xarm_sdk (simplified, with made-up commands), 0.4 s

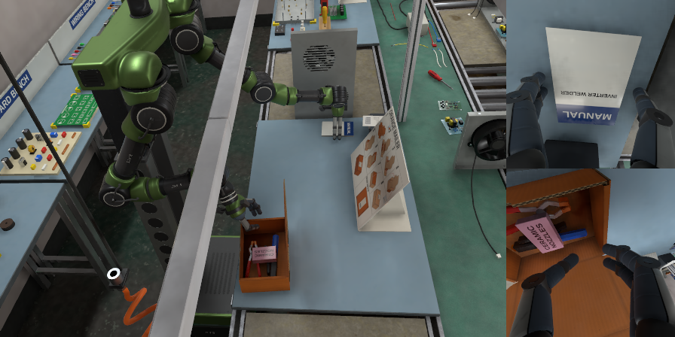R 321 -221 141, 47 23 -85, -6 97 23, 35, tips 0 -26 146, 12 25 147, -12 26 147. L 634 444 15, 0 0 -100, 6 100 0, 126, tips 0 73 146, 12 -72 147, -12 -72 147. Base. Camera 538 -1203 1342, -15 71 -69, 99 10 -11
right.set_servo_cartesian([320.5, -220.9, 141.4, 164.6, 28.0, 176.0])
right.set_gripper_position(233)
right.move_thumb(0.0, -26.2, 145.6)
right.move_index(11.5, 25.2, 146.5)
right.move_middle(-11.5, 25.7, 146.7)
left.set_servo_cartesian([633.6, 443.9, 14.5, -179.8, -0.1, 176.7])
left.set_gripper_position(850)
left.move_thumb(0.0, 73.3, 145.6)
left.move_index(11.5, -72.4, 146.7)
left.move_middle(-11.5, -72.3, 146.7)
base.move(0.0, 0.0, 0.0)

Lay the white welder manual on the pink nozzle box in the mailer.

right.set_servo_cartesian([320.9, -220.8, 141.4, 164.6, 27.9, 176.0])
right.set_gripper_position(234)
right.move_thumb(0.0, -26.5, 145.6)
right.move_index(11.5, 25.3, 146.5)
right.move_middle(-11.5, 25.8, 146.6)
left.set_servo_cartesian([633.8, 443.5, 12.7, -179.7, -0.2, 176.7])
left.set_gripper_position(791)
left.move_thumb(0.0, 66.9, 145.2)
left.move_index(11.5, -65.8, 146.4)
left.move_middle(-11.5, -65.8, 146.4)
base.move(0.1, 0.1, 0.0)
